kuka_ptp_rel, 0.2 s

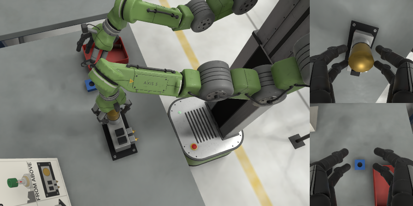R joints -4 -14 77 58 27 -97 121, 650 -168 198, 64 1 -77, 2 -100 1, 50, tips 18 -33 146, 18 33 147, -18 33 146, -18 -32 146. L joints -17 27 60 16 46 -129 77, 612 41 133, 0 0 -100, -97 -25 0, 55, tips 19 36 147, 18 -36 146, -18 -36 146, -18 36 146. Torso joints 738. Base. Camera 652 389 966, -21 -37 -91, -94 33 9

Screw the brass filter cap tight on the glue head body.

R: PTP_REL {A1 -0.01, A2 -0.28, A3 0.64, A4 -0.51, A5 -0.10, A6 0.21, A7 -0.08}
R: GRIP(49.7)
L: PTP_REL {A1 0.00, A2 -0.04, A3 -0.67, A4 1.22, A5 0.54, A6 -0.79, A7 0.67}
